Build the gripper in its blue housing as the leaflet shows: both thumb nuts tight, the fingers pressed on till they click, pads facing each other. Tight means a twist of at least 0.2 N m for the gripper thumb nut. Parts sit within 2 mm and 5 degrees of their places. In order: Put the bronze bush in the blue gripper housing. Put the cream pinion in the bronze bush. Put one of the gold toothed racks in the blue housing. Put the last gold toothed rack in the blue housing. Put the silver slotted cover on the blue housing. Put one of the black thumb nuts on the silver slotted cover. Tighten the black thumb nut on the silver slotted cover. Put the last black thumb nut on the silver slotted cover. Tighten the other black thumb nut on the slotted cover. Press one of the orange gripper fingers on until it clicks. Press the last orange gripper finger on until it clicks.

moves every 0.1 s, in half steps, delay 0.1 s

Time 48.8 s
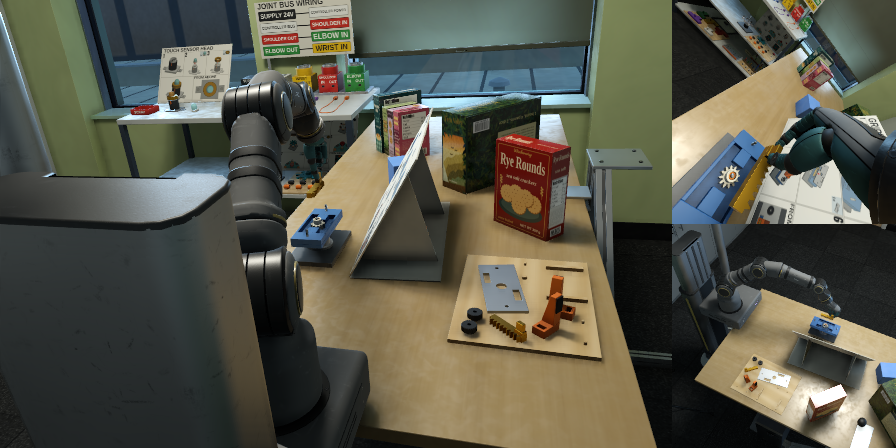C524 R479605541500600498531502595004t513527604i514549606m505538553e468543437

R470574516
R485552507
R496528500
hold
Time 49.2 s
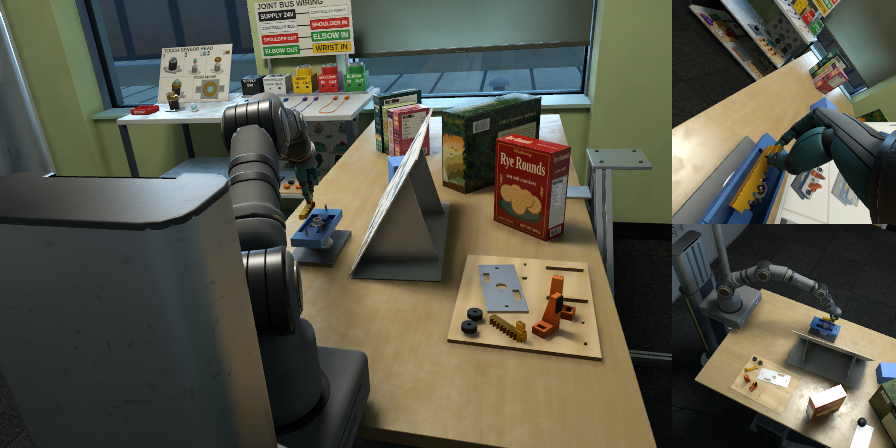C524 R473617543500600498527502596004t514527604i514549606m505538553e466550442

hold
hold
hold
hold
hold
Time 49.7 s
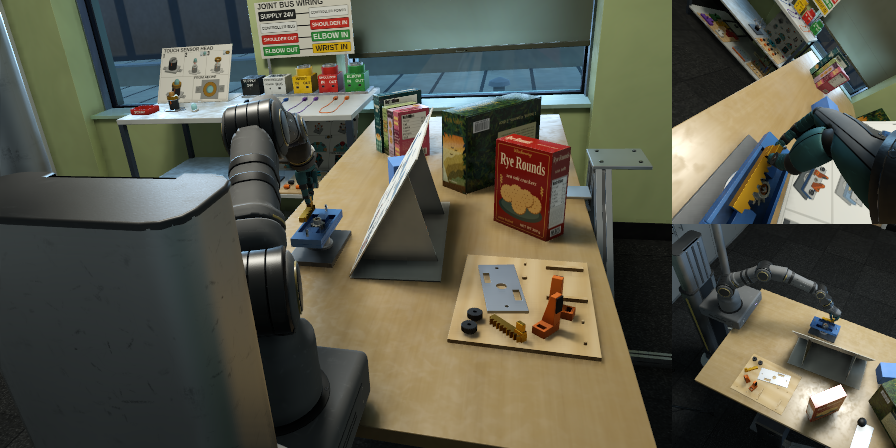C524 R473618543500600498527502596004t514527604i514549606m505538553e466551442

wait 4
R502498499
hold
hold
R502500499
R502504499498500501500
R503510498497500502500
R504512500
R504514500497502502500
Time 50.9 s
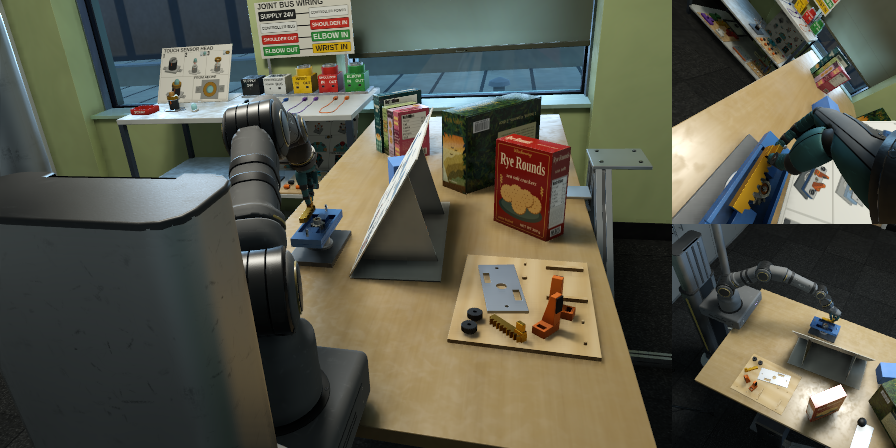C524 R473619543500600498527502596004t514527604i514549606m505538553e466551442

R503512501497502502500
R502510499
R502508499
R502508499
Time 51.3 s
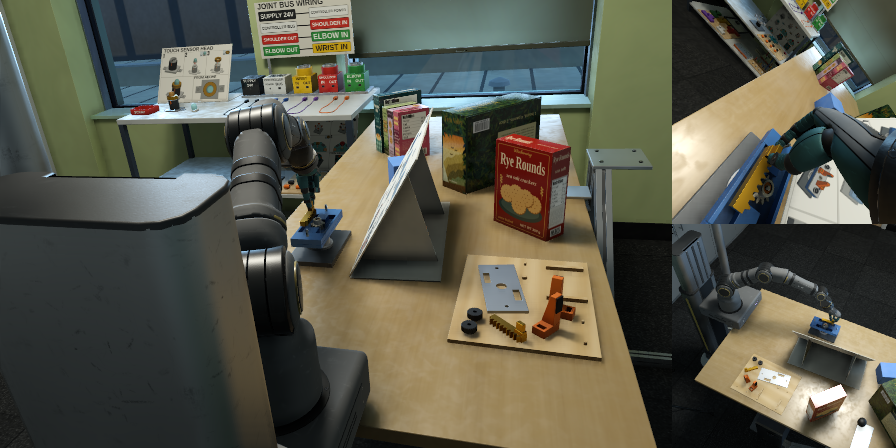C524 R474621543498600496528504596004t514527604i514549606m505538553e467553443

R502510499
R502510499
R502510499
R502510499
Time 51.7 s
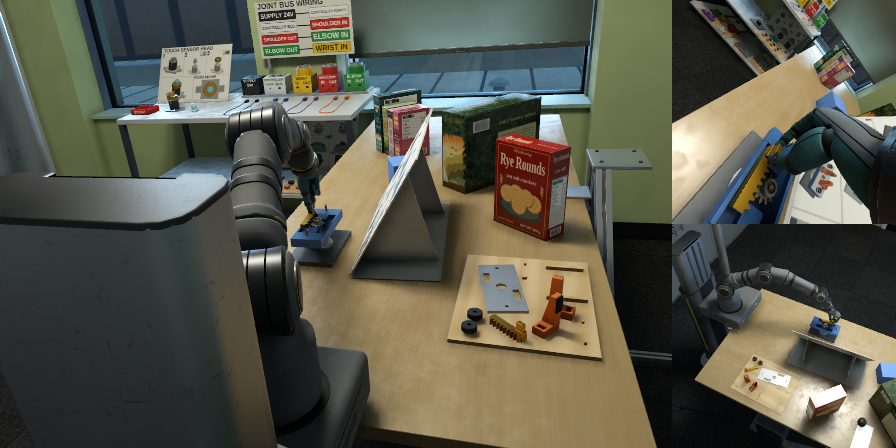C524 R474623543498600496528505596004t514527604i514549606m505538553e467553444

R502510499
R502510499
R502510499
hold
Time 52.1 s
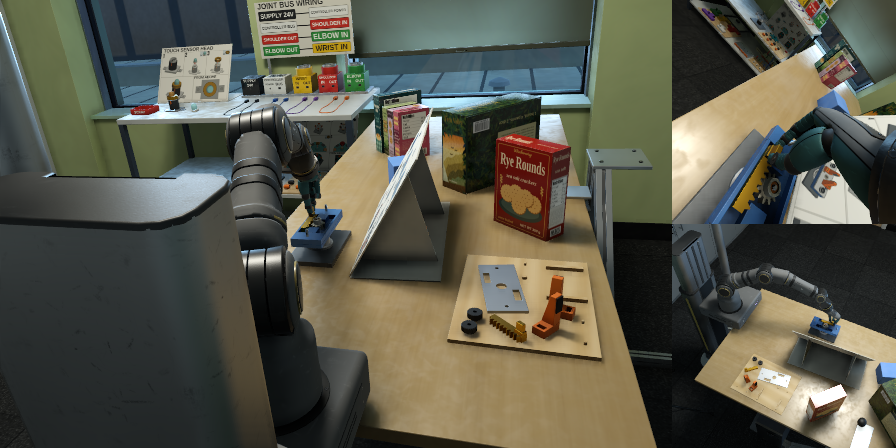C524 R474625543498600496528505596004t514527604i514549606m505538553e467554444

R502504499
hold
hold
hold
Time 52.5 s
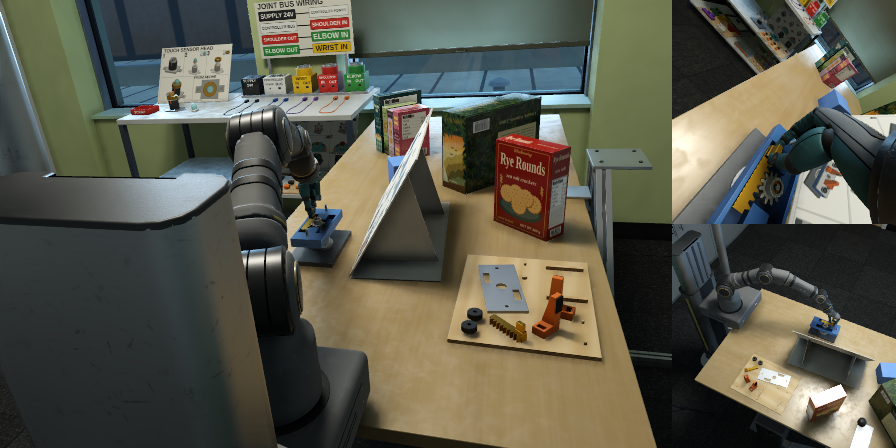C524 R474626543498600496528505596004t514527604i514549606m505538553e466554444

Rt500505499i500495499
Rt499500500i500499500
Rt500499500i500501500
Rt500499500i500502500
Rt500498500
Rt500497500i500503500
Rt500494500i500507500m500498503
Rt500496500m500499503
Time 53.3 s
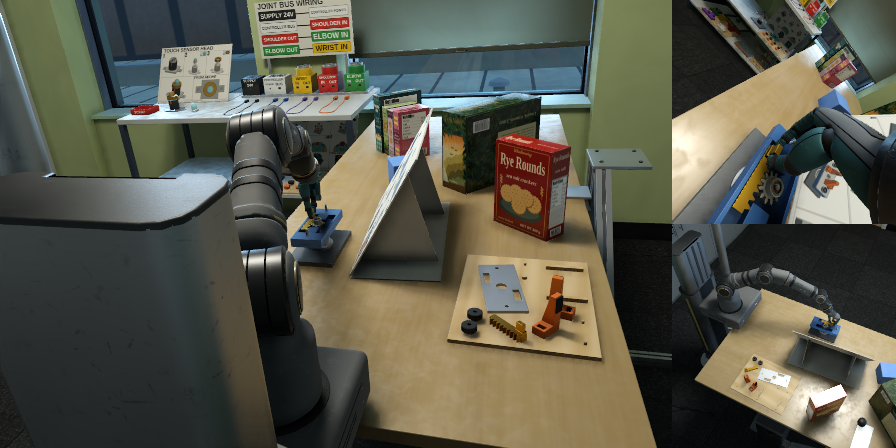C524 R474626543498600496528505596008t513524605i514552606m505538553e467554444

Ri499504500m500499506
Rm500500505
Rm500500505
Rm500500502
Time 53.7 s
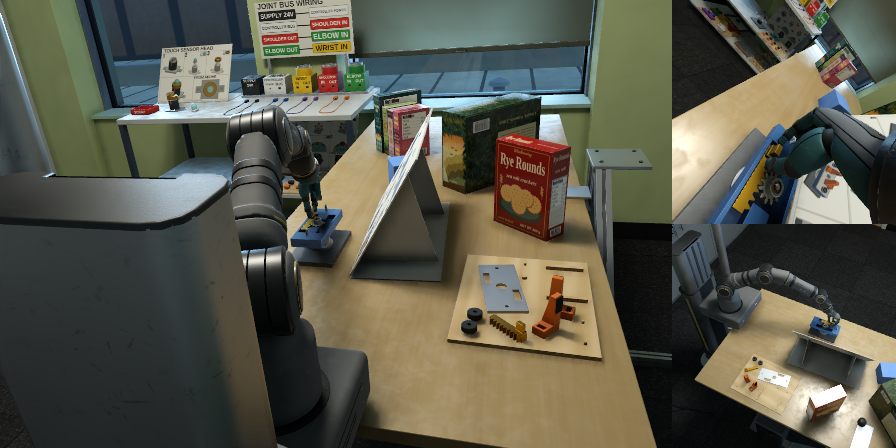C524 R474626543498600496528505596014t513521605i513558606m505536558e467554444

Rm500500502
Rm500500502
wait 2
R500484500
R503466498
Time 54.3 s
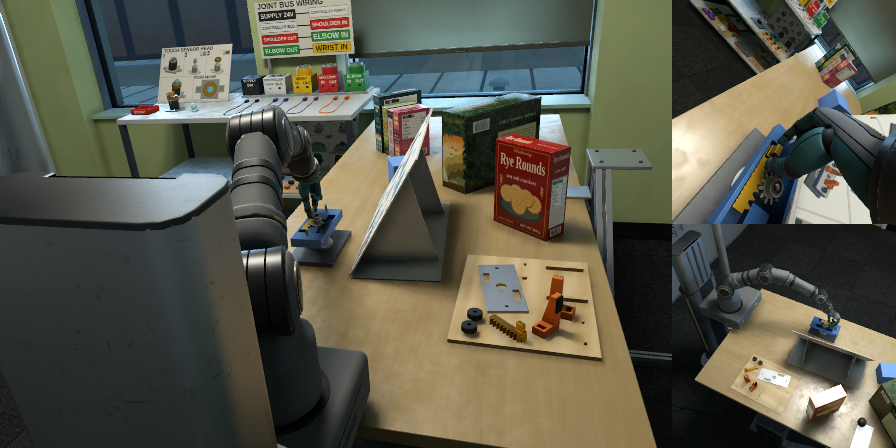C524 R474626543498600496528505596014t513520605i513558606m505536562e467554444

R513432487500502500500
R530404472500504500500
R555384449500510500500
R579374427500514500500
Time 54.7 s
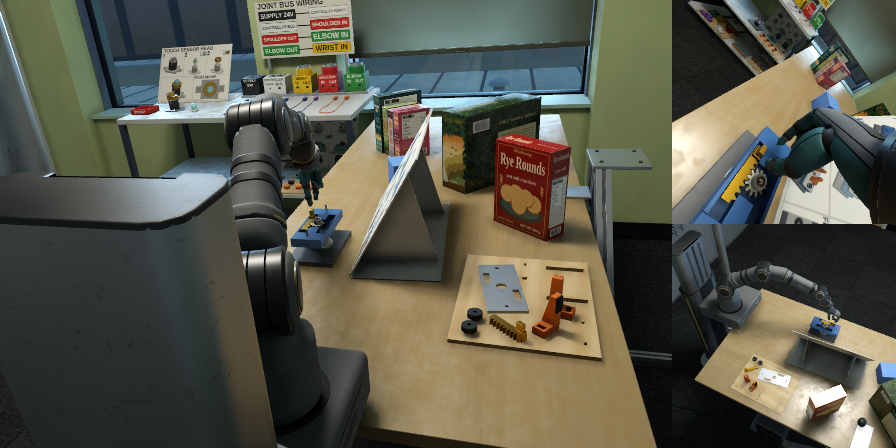C524 R476615541498600496529504596014t513520605i513558606m505536562e467550442

R594372413500516500500
R603374405500516500500
R609378402500518500500
R611384398499518498500
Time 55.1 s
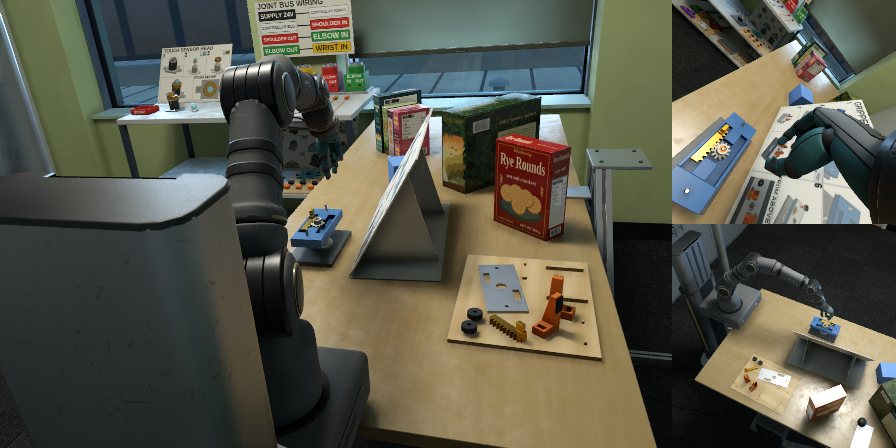C524 R490595528498600497537504593014t513520605i513558606m505536562e471536430

R613390394499520498500
R617398389499520498500
R622410386500522500500
R627422383500522500500
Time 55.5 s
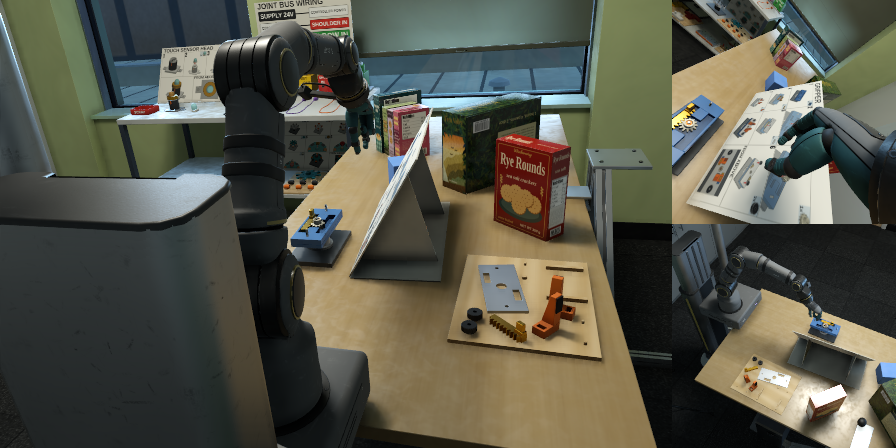C524 R508578512499600498547503588014t513520605i513558606m505536562e474526416

R631442381500522500500
R635466376500524500500
R635496376500524500500
R637520375499524498500
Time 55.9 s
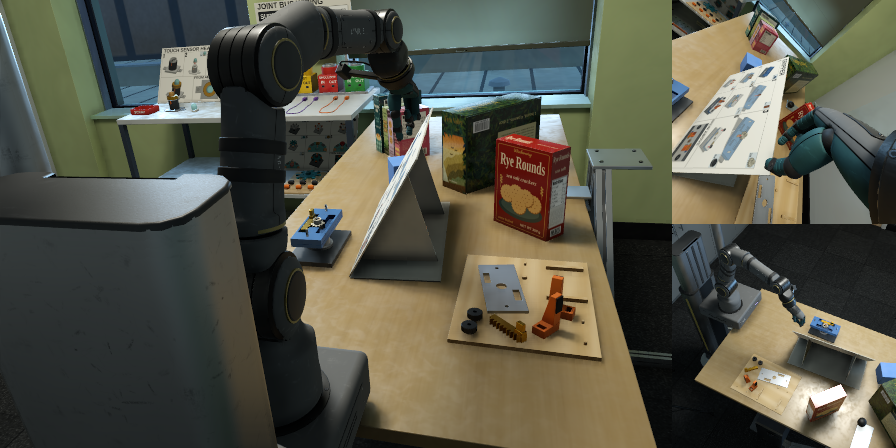C524 R528570493498600499557502582014t513520605i513558606m505536562e476522404

R633540377499522498500
R632552378499522498500
R630562379500522500500
R628570380500524500500
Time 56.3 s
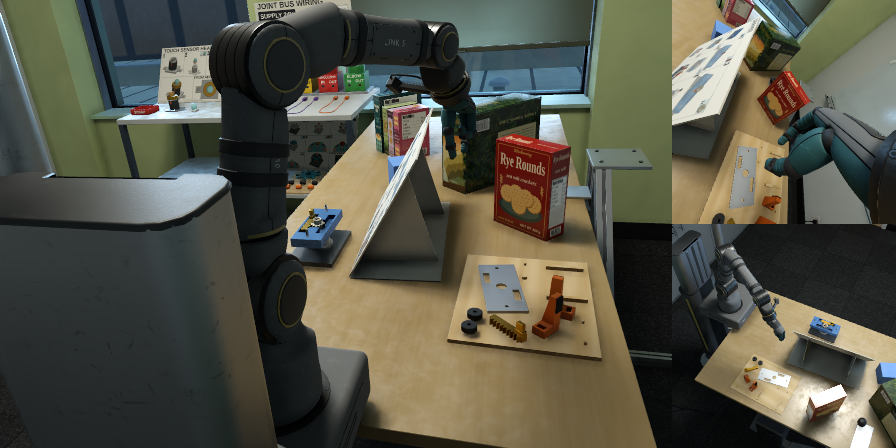C524 R549576473498600499567502574014t513520605i513558606m505536562e478521399

R627576383500522500500
R624580385501522497500
R624584385501522497500
R622588386501522497500
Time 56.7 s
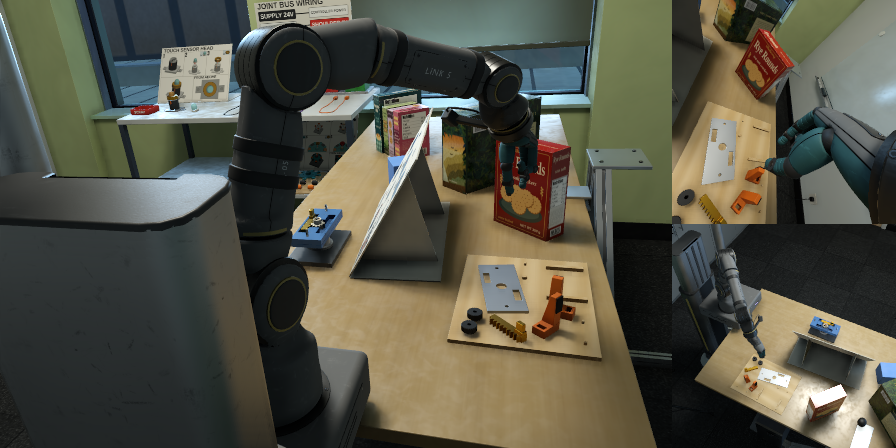C524 R569587455498600499575502566014t513520605i513558606m505536562e483523400

R621592387501522497500
R618596391499520498500
R612596395501520497500
R604594402501518497500e589556503
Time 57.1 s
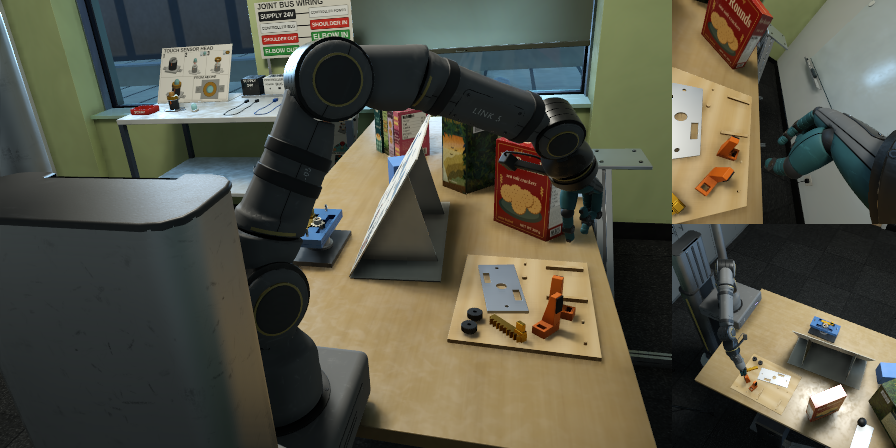C524 R588602437499600500582501557014t513520605i513558606m505536562e495527403

R585588421501516497500e577554499
R565580441499512498500
R540566466
R520548483
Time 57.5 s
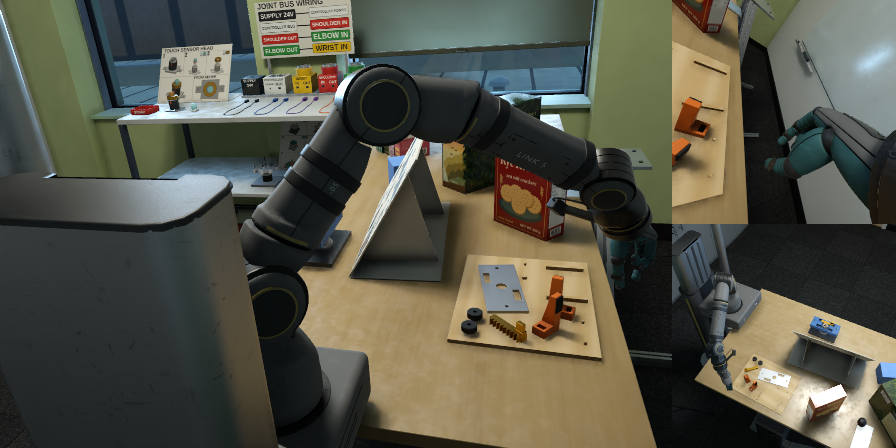C524 R602616424499600500587501550014t513520605i513558606m505536562e508536403

R506528494
hold
R498504501
hold
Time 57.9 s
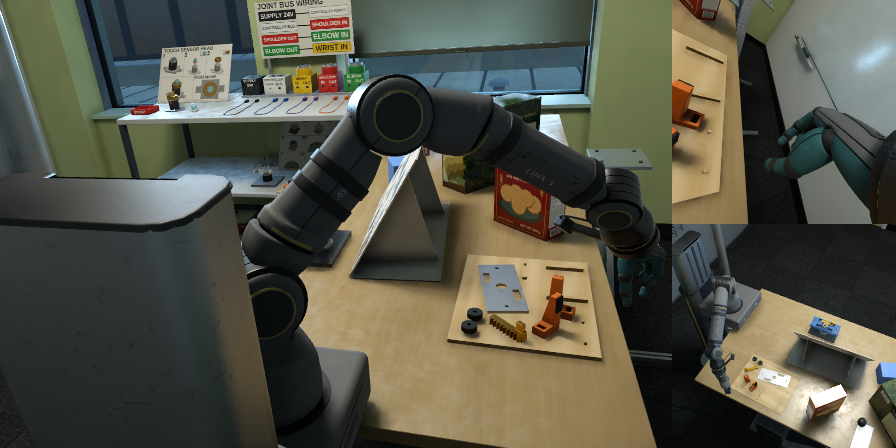C524 R603621423500600500587501549014t513520605i513558606m505536562e512539403

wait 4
R499500503
hold
hold
Rt500499500i500502500
Rt499493501i499509501
Rt499482501i499520500
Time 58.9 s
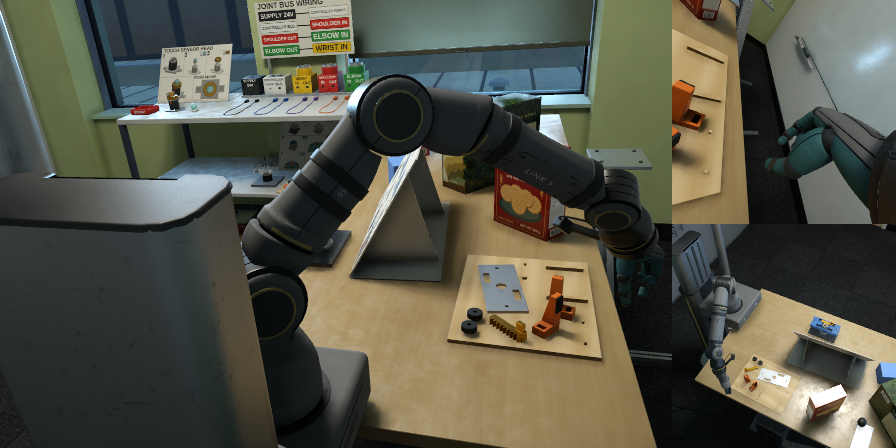C524 R603621423500600500587500549015t513520605i513559606m505536562e512539403

Rt500474499i500526498
Rt501476497i501522497
hold
hold
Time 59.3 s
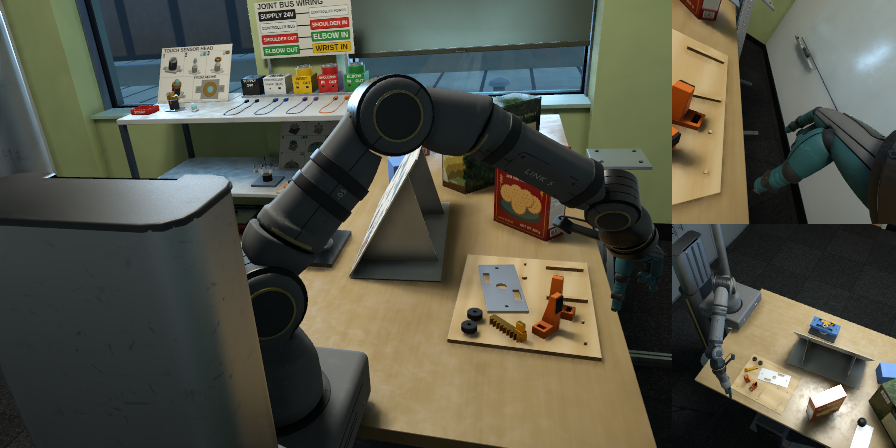C524 R603621423500600500587500549057t513492604i513588604m505536562e512539403

hold
Rt500499500
B500503500
B500512500
B500527500
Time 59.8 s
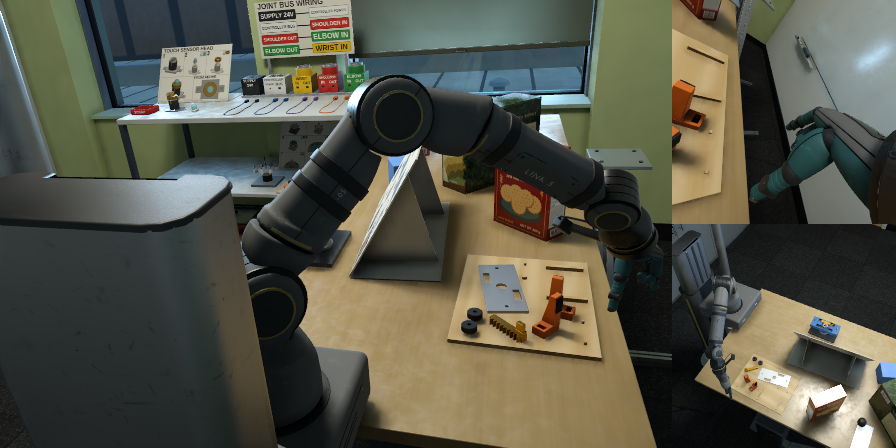C524 R603621423500600500587501549061t513489603i513589604m505536562e512539403

B499542500
B499553500
B499559500
B499559500
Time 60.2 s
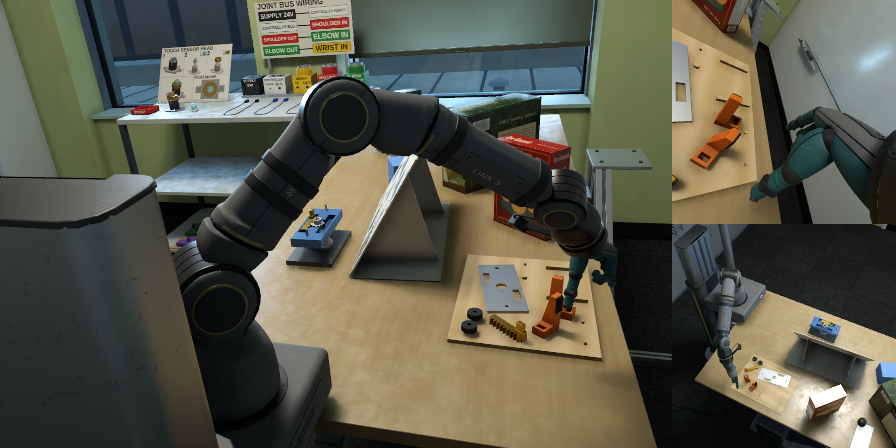C524 R585621428500600500587500549061t513490603i513589604m505536562e497539407

B499553500
B499541500
B500526500
B500511500
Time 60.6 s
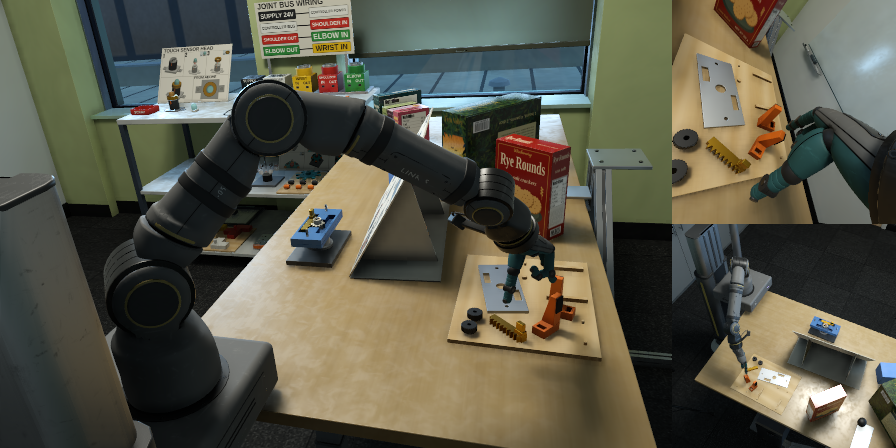C524 R566621434500600499587500549061t513490603i513589604m505536562e476539412

hold
hold
hold
hold
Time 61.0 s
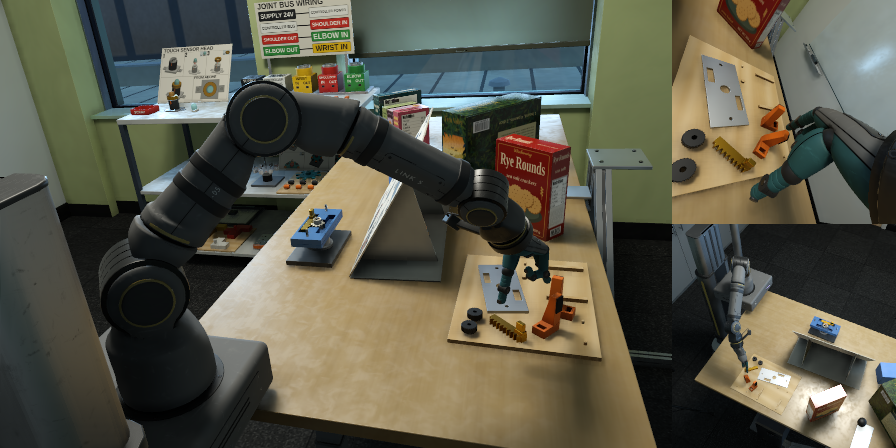C524 R565621434500600500587501549061t513490603i513589604m505536562e474539413

R500512500t500508501i500496501
R501528497t500511498i500491501
R502552496t500514492i500489496
R501566494t500513487i500487489
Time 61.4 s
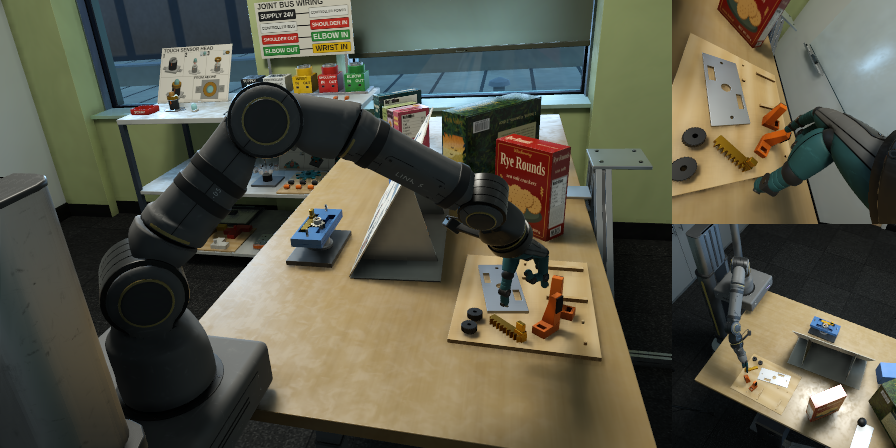C524 R565624433500600500587501549044t513501602i513580604m505536562e475540413

R502564496t500510489i500489487
R501550497t500511493i500490491
R502528499t501510497i501490496
R500514500502500499500t501509499i501490499
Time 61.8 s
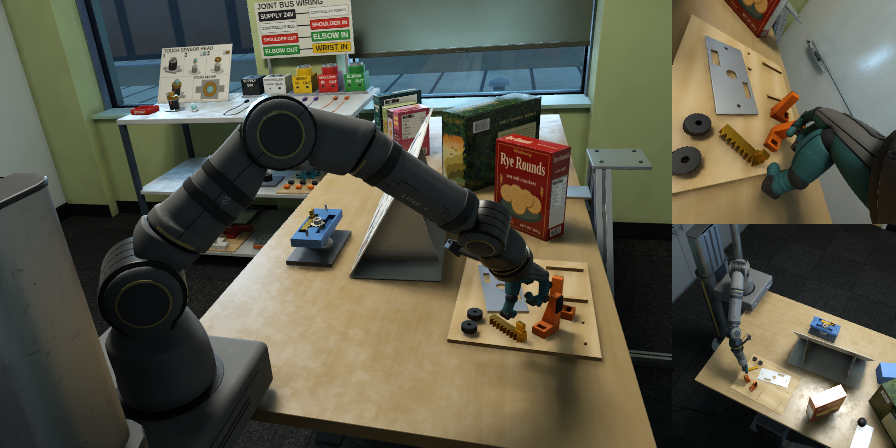C524 R565633433500600499587501549026t513513591i513567592m505536562e478543412

R500504500t500503500i500495500
Ri501495500
hold
Rt500501500i500497500
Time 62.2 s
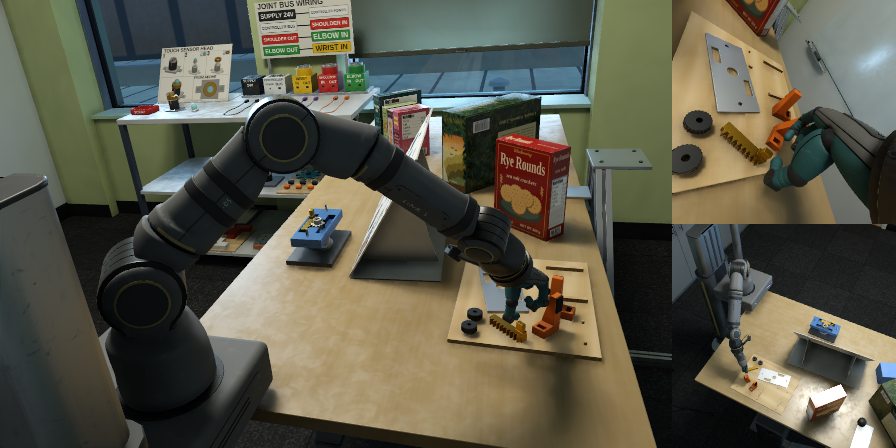C524 R565634433500600500587500549017t514518591i514559592m505536562e479544411

Rt501503500i500499500
Rt500500499i500499500
Rt500503499i500496499m500500499
Rt500501500i500499500m499500500
Rt500502500i500498499m500500499
Ri499502500m500500501
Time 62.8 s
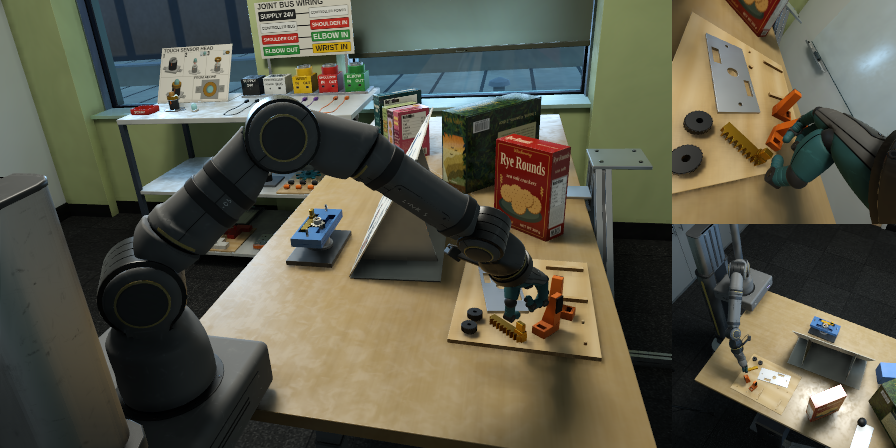C524 R565634433500600500587500549011t514521590i515555591m505536562e479544411

R499502503i500502500
R498510504
R496522505
R496534505498502501500
R498536504
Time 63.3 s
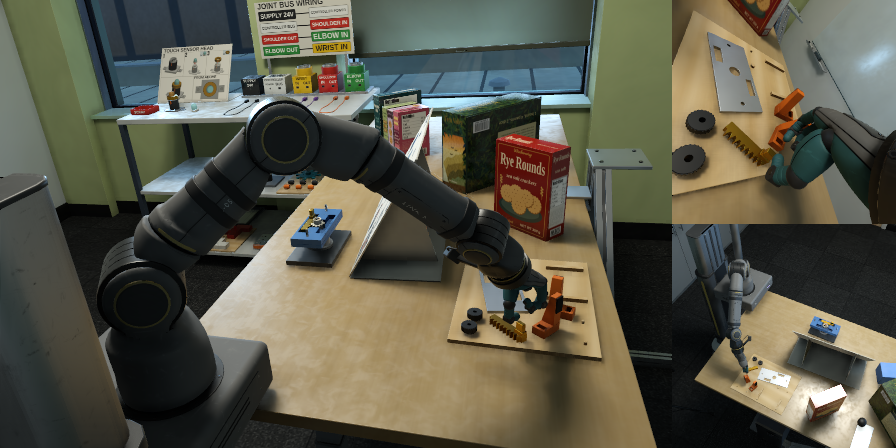C524 R565636433500600500587500549012t514522590i515557591m505536563e479544411

R499530503
R499520503
hold
hold
